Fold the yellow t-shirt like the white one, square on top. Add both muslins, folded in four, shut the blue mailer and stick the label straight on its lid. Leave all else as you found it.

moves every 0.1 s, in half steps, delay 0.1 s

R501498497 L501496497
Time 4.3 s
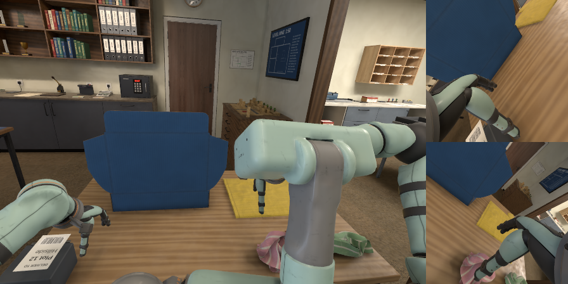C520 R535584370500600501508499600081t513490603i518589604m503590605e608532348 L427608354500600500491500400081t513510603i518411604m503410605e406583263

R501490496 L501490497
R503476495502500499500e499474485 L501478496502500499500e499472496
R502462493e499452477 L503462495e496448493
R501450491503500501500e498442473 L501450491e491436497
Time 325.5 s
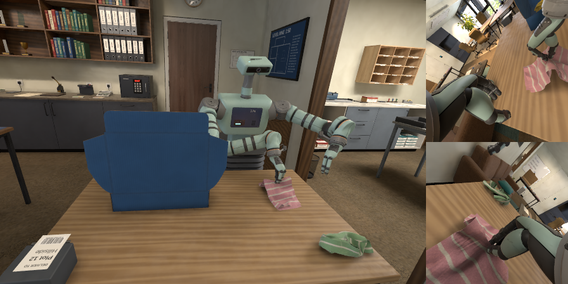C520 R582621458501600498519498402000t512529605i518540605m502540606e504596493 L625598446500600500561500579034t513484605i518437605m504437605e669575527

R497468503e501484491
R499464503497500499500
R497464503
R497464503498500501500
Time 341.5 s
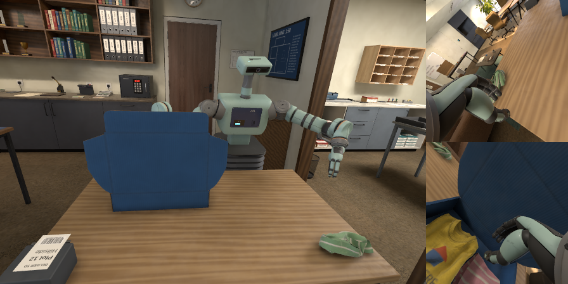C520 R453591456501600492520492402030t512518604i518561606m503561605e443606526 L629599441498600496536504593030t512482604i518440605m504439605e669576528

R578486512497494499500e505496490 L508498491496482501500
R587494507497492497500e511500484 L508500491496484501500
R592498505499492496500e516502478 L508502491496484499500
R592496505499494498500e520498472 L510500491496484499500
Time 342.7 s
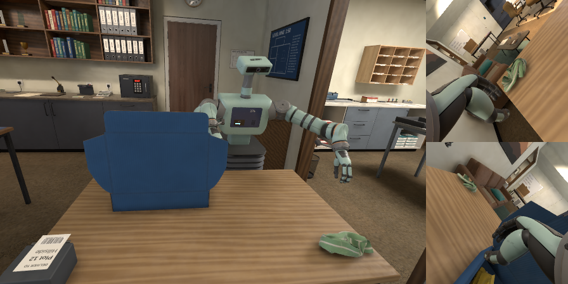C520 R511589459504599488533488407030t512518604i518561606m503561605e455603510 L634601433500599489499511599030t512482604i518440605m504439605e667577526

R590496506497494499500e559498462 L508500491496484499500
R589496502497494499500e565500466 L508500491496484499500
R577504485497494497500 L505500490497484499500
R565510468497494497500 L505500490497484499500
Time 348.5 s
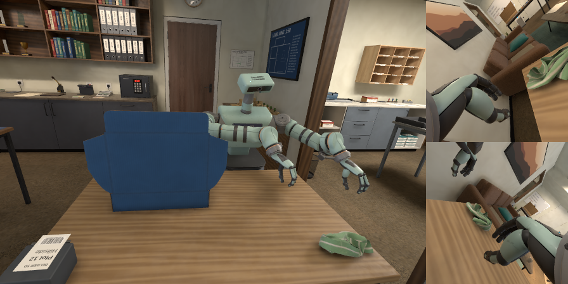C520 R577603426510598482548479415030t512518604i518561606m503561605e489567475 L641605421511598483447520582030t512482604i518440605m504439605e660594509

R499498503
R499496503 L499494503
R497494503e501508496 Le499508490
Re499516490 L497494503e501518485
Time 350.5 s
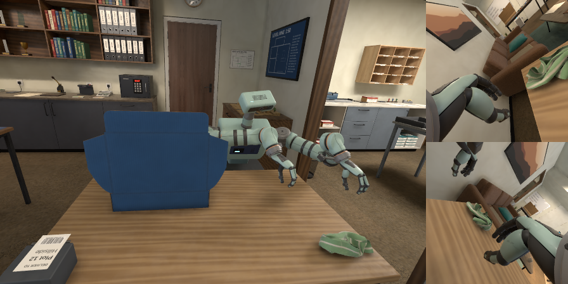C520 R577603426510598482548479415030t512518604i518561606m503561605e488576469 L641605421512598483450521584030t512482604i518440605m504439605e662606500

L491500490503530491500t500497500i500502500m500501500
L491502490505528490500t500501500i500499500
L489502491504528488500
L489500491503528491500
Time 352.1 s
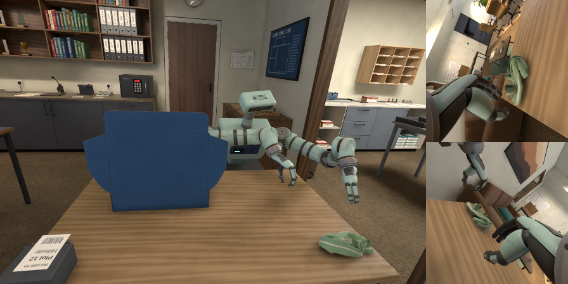C520 R577603426510598482548479415030t512518604i518561606m503561605e488576469 L634609411526594478539510591026t513480604i518441605m504442605e660607498

L488510489492528490500
L487512487491526490500
L489512487491526490500
L489512487491526490500e489524493
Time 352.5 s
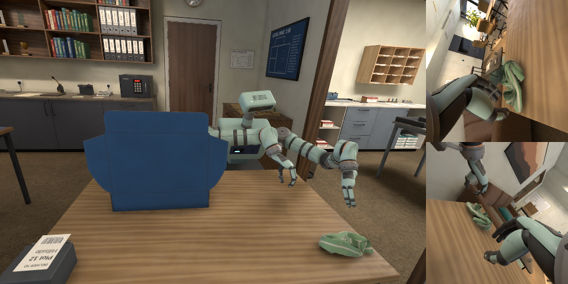C520 R577603426510598482548479415030t512518604i518561606m503561605e488576469 L632611408528591469558510581026t513480604i518441605m504442605e658609497

L489512487491526490500
L487514487491528490500
L487510487491528490500
L490510489491526490500
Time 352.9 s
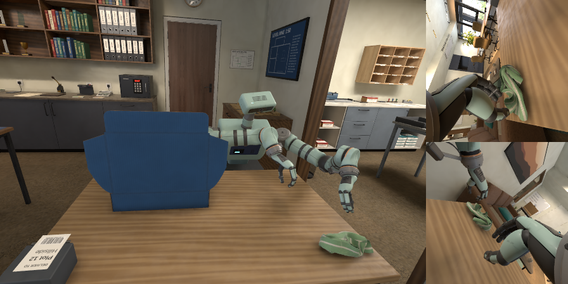C520 R577603425510598482548479415030t512518604i518561606m503561605e488577468 L630615404526587457574510566026t513480604i518441605m504442605e657613497

L490512489491526490500
L489514487491526490500
L489514487491526490500
L489512487491528490500
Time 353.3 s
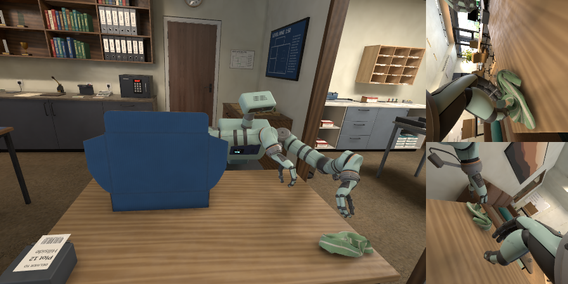C520 R577603426510598482548479415030t512518604i518561606m503561605e488577468 L628618400523581447587508549026t513480604i518441605m504442605e655616496

L489512487491528490500
L490512489491526490500
L490512489491526490500
L491512486491526490500
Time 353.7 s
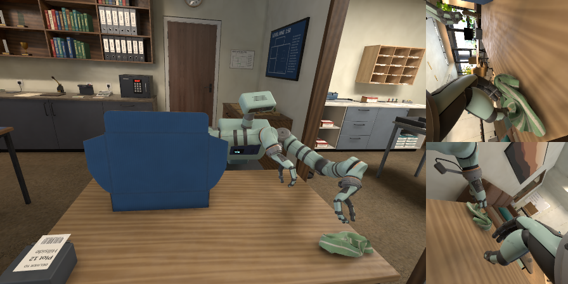C520 R577603426510598482548479415030t512518604i518561606m503561605e488577468 L625622396516576437595504530026t513480604i518441605m504442605e652617494

L491510486491524490500
L494504494494516494500
hold
hold
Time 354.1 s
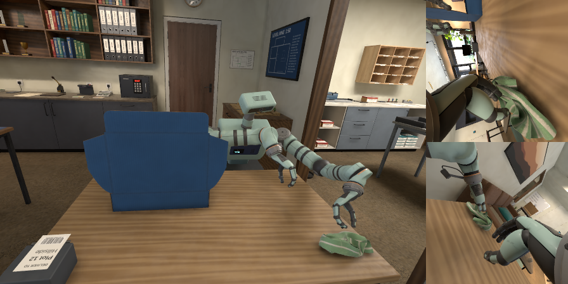C520 R577603426510598482548479415030t512518604i518561606m503561605e488577468 L624624393509571430599500513026t513480604i518441605m504442605e649617492

hold
hold
L498504494
L500512487
L499514485498498501500
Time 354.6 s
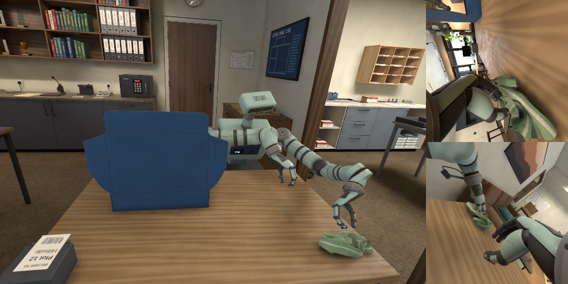C520 R577603426510598482548479415030t512518604i518561606m503561605e488577468 L624625393509571430599500513026t513480604i518441605m504442605e648617492

L499514485
L499514485
L499514485
L498516488
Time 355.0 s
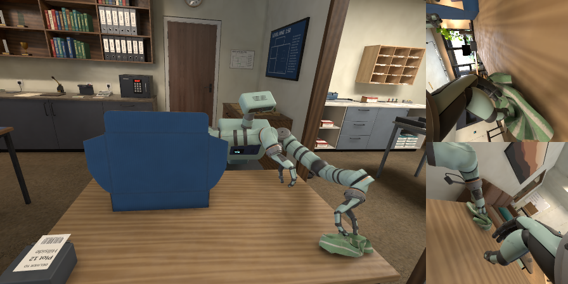C520 R577603426510598482548479415030t512518604i518561606m503561605e488577468 L624629388509571430599500513026t513480604i518441605m504442605e645617490

L499516490
L500508494
L498500501
hold
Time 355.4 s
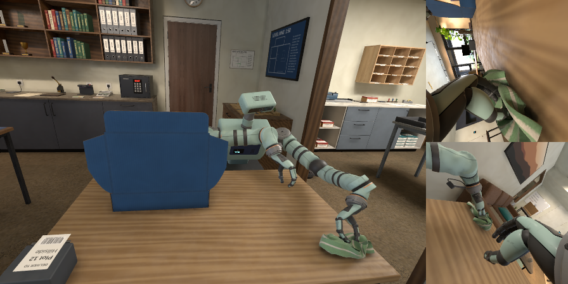C520 R577603426510598482548479415030t512518604i518561606m503561605e488577468 L624633385509571430599500513026t513480604i518441605m504442605e641615488

hold
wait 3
L498496507
hold
hold
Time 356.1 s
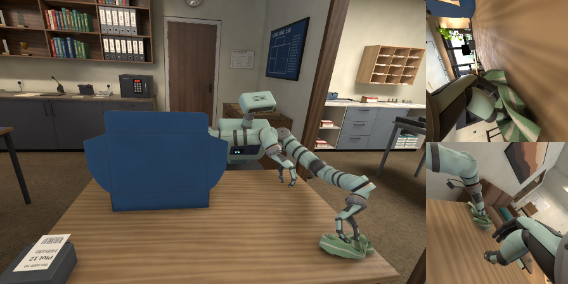C520 R577603426510598482548479415030t512518604i518561606m503561605e488577468 L624633386509571430599500513026t513480604i518441605m504442605e642616488

hold
L499494503t500496500i500505500m500505500
L499492503
L499490503t500496500m500505500
Lt500496500i500505500m500505500
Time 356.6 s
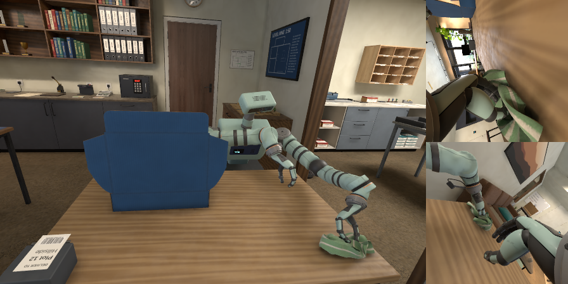C520 R577603426510598482548479415030t512518604i518561606m503561605e488577468 L624632385509571430599500513020t513477604i518444605m504445605e642615488

L499494504i500505500m500505500
Lt500496500i500505500m500505500
Lt500496500i500505500m500505500
Lt500496500i500505500m500505500
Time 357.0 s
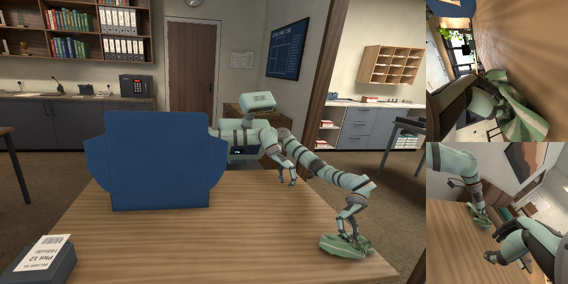C520 R577603426510598482548479415030t512518604i518561606m503561605e488577468 L624632385509571430599500513011t513473604i518450605m504450605e642615488

Lt500496500i500505500m500505500
Lt500496500i500506500m500505500
Lt500496500i500506499m500505500
Lt500496500i500506499m500505500
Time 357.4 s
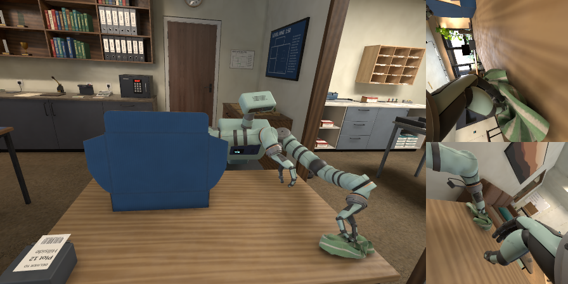C520 R577603426510598482548479415030t512518604i518561606m503561605e488577468 L624632385509571430599500513001t513469604i518455606m504456606e642615488

Lt500495500i500506498m500505500
Lt500494500
Lt500493499
Lt500491499
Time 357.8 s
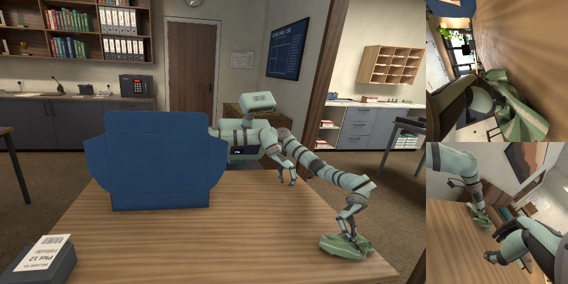C520 R577603426510598482548479415030t512518604i518561606m503561605e488577468 L624632385509571430599500513000t512468606i519459605m504461606e642615488

Lt501489496i499504498m500504497
Lt502482493i498509496m501506496
Lt503475489i497515493m501508495
hold
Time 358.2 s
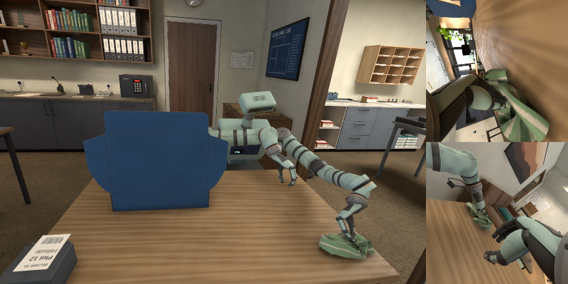C520 R577603426510598482548479415030t512518604i518561606m503561605e488577468 L624632385509571430599500513000t512464605i519459605m503461606e642615488

hold
Lt504479491
hold
hold
L497488505
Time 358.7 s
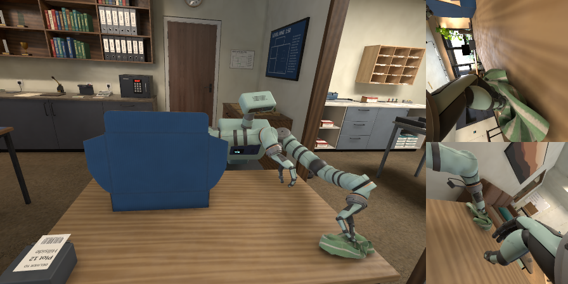C520 R577603426510598482548479415030t512518604i518561606m503561605e488577468 L624632385509571430599500513000t511461604i518461604m503461606e642615488

L496478508t502502500i500497501m500497500
L497472511502500499500
L499472511
L498470513t501499499i499501499
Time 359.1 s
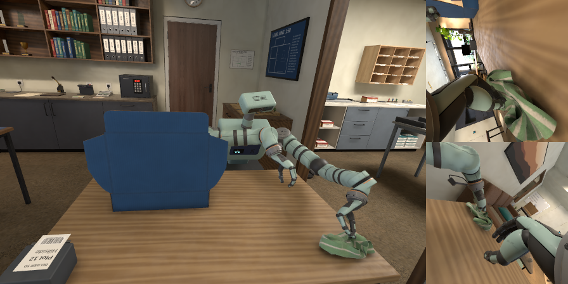C520 R577603426510598482548479415030t512518604i518561606m503561605e488577468 L624628386510571430599500513000t512464605i518457606m503459606e642614488

L494464521t501498499i499502499
L496464527t501497499i499503499m500500499
L496464527t501495499m500501499
L496472520500502500500i500504499
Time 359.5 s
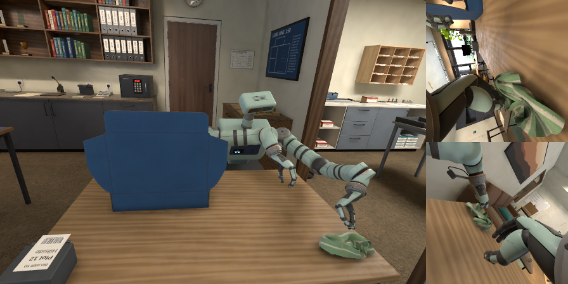C520 R577603426510598482548479415030t512518604i518561606m503561605e488577468 L624621390510571430599500514000t512464604i518457606m503459605e645614490

hold
Lt501498499i500502499
Lt501499499m501500500
Lt501499499i500501500
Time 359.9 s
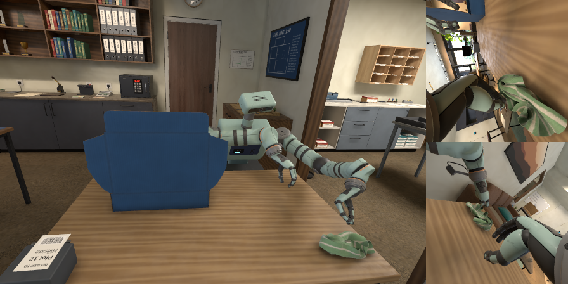C520 R577603426510598482548479415030t512518604i518561606m503561605e488577468 L623619392509571430599500513000t511464605i518458605m503459605e647613490

hold
Lt501496499m500501500
Li500501500
hold
Lt501497499i500501500
Lt500498499
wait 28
Lt500498499
hold
hold
Lt500497499
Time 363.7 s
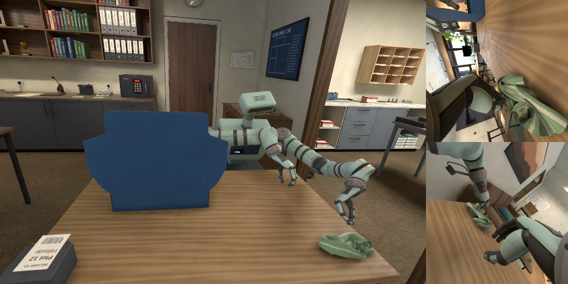C520 R577603426510598482548479415030t512518604i518561606m503561605e488577468 L623619392509571430599500513000t512464604i519458605m504459605e647613490

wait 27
Li501500500
hold
Lt500498499
Li500499500
hold
Li499500500
Lt500497499i500499500
hold
hold
hold
hold
hold
hold
hold
hold
hold
hold
hold
hold
hold
Lt500498498
hold
hold
L503504495497500499500i501498500
L508512487496500499500t499502500i501494501m500496500
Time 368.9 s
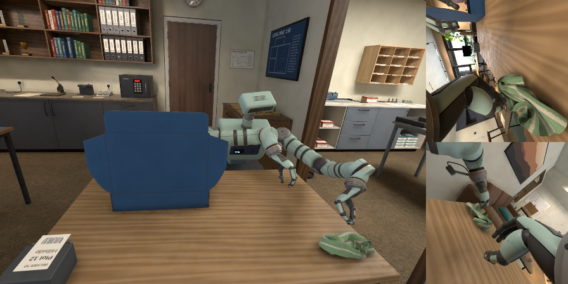C520 R577603426510598482548479415030t512518604i518561606m503561605e488577468 L623619392509571430599500513000t511465603i519460605m504459605e647613490

L510516484t499509501i502488502m500490501
L509516482496498499500t499513501i502482503m500490501
L508514485t500511500i501487500m500489500
L508514485496500499500t501506500i500490499
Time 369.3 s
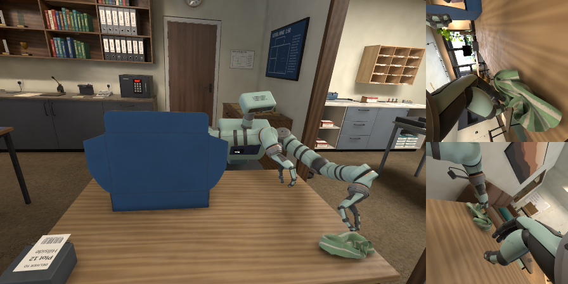C520 R577603426510598482548479415030t512518604i518561606m503561605e488577468 L626623387509569429599500513007t510472604i520453607m504452606e644613489

L504516488i498495498
L500520494t501500501i499498499
L501522496i499500500
L500520494
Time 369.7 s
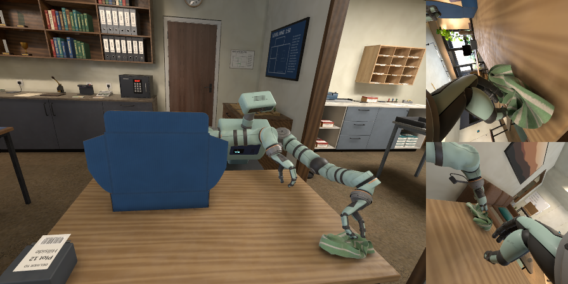C520 R577603426510598482548479415030t512518604i518561606m503561605e488577468 L627628384509568427599500513021t511478604i519444606m503445605e642612488

L499518496t501499500
L499514498
L499512498t501498500i499501499
L498512501t501499500
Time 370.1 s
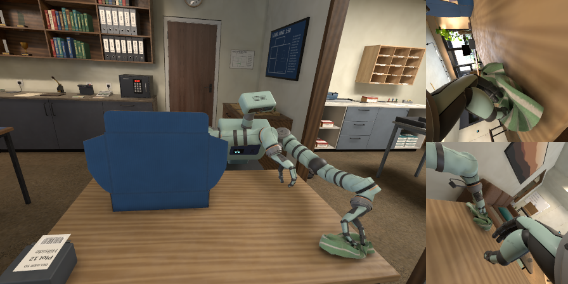C520 R577603426510598482548479415030t512518604i518561606m503561605e488577468 L627633382509568427599500513020t512477604i519444606m503445605e639612486

L497508503
hold
hold
hold
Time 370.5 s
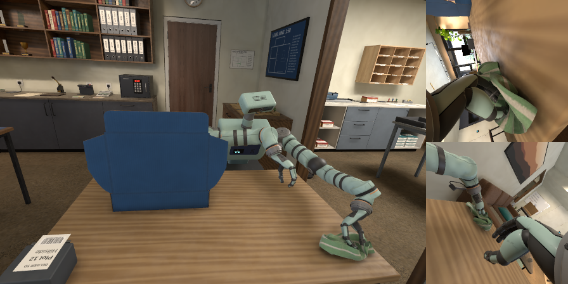C520 R577603426510598482548479415030t512518604i518561606m503561605e488577468 L627635381510568427599500513019t513476604i518445605m503445605e638612486

hold
hold
L500494506
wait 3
Lt500496500i500504500m500505500
hold
